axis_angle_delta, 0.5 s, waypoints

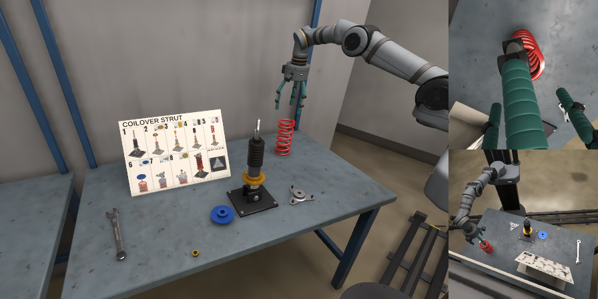R 728 -130 249, 6 0 -100, -58 -81 -4, 100. Base. Camera 156 791 646, 64 -57 -52, -67 -75 0

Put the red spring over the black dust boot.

position: 0.0 -0.1 -11.7
base: 0.0 0.0 0.0
